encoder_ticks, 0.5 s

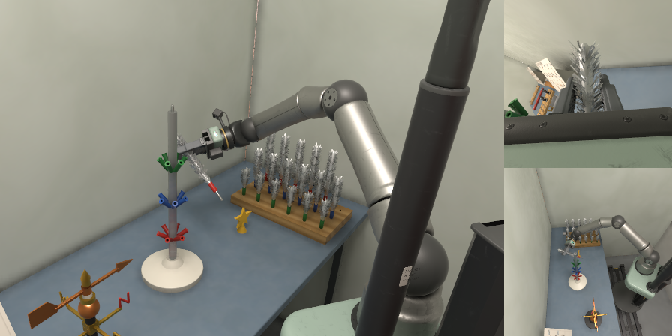R joints 4 54 21 75 68 64 -73, 669 302 256, 1 96 -28, 66 -21 -72, 31. Torso joints 548. Base. Camera -441 520 787, 83 -33 -45, -33 -94 8
2098,2668,2289,2901,2817,2771,1213,31,548,0,0,2048

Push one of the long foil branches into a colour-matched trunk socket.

1971,2786,2300,2724,2810,2700,1287,26,548,0,0,2048
